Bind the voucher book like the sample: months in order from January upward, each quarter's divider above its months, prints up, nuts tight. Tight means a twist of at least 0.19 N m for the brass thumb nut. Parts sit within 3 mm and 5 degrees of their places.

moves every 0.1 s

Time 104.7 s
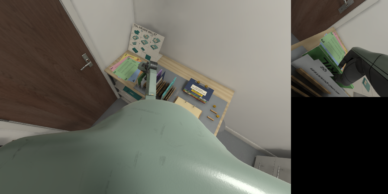C564 R504699417524592531420500560008t520537649i521576651m508552589r486549580e511652299

Rt500505500i501494500
Rt500505500i501493500
Rt500505500i501493500
Rt500505500i501493500
Rt500505498i501493497
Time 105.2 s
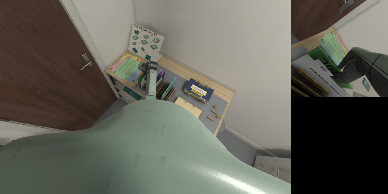C564 R504699417524592531420500560000t520542649i522568652m508552589r486549580e511652299

Rt502518493i503481492m500500497r500500497
Rt503530487i505470485m500500496
R500491500t504533485i506468483r500500496
R500477500i506467483m500500496r500500497
R500461501m500500496r500500497
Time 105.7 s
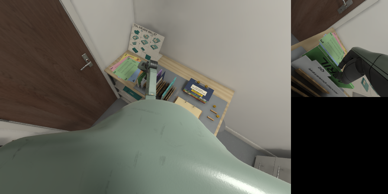C564 R504695417524592532420500560000t520544648i523567650m508552585r486549575e511652299

R500450500m500500496r500500497
R500445500m500500496r500501497
R500444500
R502445498m500500496r500501497
R505447495500498499500
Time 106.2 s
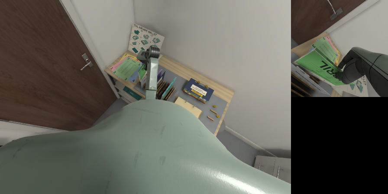C564 R504666416524592532420500560000t518545648i523567650m508553579r486550571e512648306

R514452488500494496500m500501497r500501497
R525461478501490493500
R532474470501488490500
R534484466501487488500t507531486m500501499r500501499
R534492465501487486500
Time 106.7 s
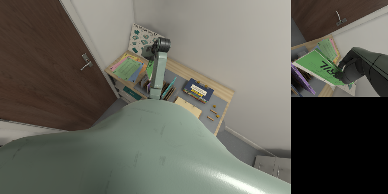C564 R518648404530587540411511544000t518545648i523567650m508554576r486551568e517647307

R533498466502488485500
R533502467502489485500
R532505467502489485500
R532507466502489484500
R532510466503489484500
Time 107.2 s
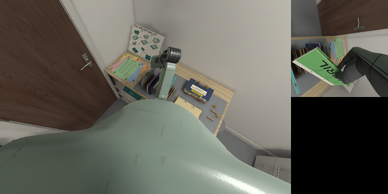C564 R536649386543574552410534526000t519545648i523567650m508554575r486552567e521653294

R532512467503489485500
R531514467503489485500
R530516467503489484500
R529519468503490484500
R529521468503490484500
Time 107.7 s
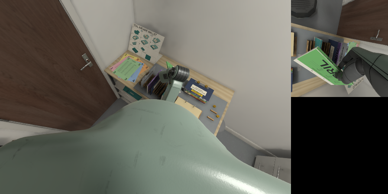C564 R553656369548556567419557510000t519545648i523567650m508554575r486552567e520661275

R528521468504490483500t508532486
R527522469504491483500
R526524469504491484500
R525525469504491484500
R524526469504491483500
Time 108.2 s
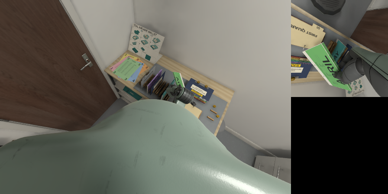C564 R568668353548536580438578502000t522544648i523567650m508554575r486552567e509664253

R523526470504491483500t503533486
R521526470504492483500
R520526471504493483500
R518527472504493484500
R517526472504493484500
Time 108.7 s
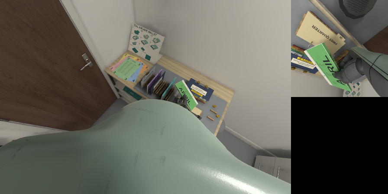C564 R580682337541515590465593500000t522544649i522567650m508554575r486552567e494663242

R516526473504493484500
R514525474503494484500
R513525475503495484500
R512524476504495485500
R510523477503494486500
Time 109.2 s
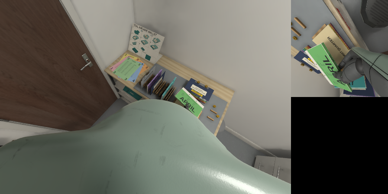C564 R587695323531498595493600505000t522544649i522567650m508554575r486552567e485661244

R509520480503495487500
R507515485502497490500
R505511489501498493500t502533485
R503506493501498496500
R501503497501499498500
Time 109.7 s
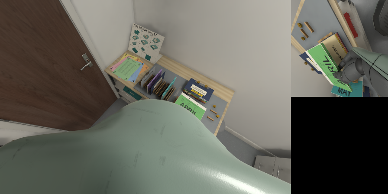C564 R590703315523490597508599508000t522544649i522567650m508554575r486552567e486662248

hold
R500500500500500499500
hold
hold
R500500500
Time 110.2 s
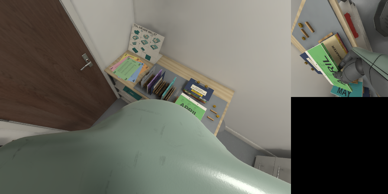C564 R590703315523490597509599508000t522544649i522567650m508554575r486552567e486662248

R500502500500500498500
R499505501500500496500
R499508501500500496500
R499509501500500496500
R499507501501501496500t501533485
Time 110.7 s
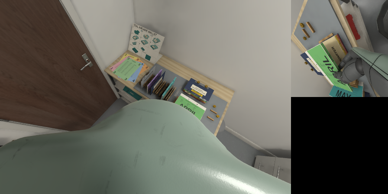C564 R590707316522489597516598508000t522544649i522567650m508554575r486552567e486662248

R499505500
R499503500500500498500
hold
hold
hold
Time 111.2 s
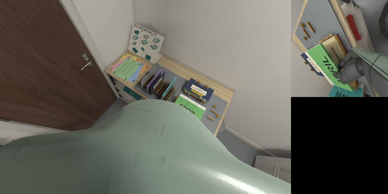C564 R590708316522488597518598508000t522544649i522567650m508554575r486552567e485662248

hold
R500500500500499500500
R500501500501499501500
R501501500501499501500
hold
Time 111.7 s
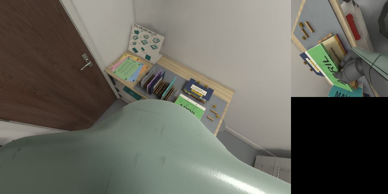C564 R590709316521488597516598509000t522544649i522567650m508554575r486552567e486662248

R500501500500499500500
R500504500
R500507500500500500500
R500509500498500502500t500533485
R500510500496500504500
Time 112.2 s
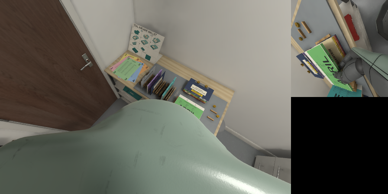C564 R590712316521491597513599506000t521544649i522567650m508554575r486552567e488662248

R500509500495500504500
R500508500495500503500
R500505500497500502500
hold
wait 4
R499499501
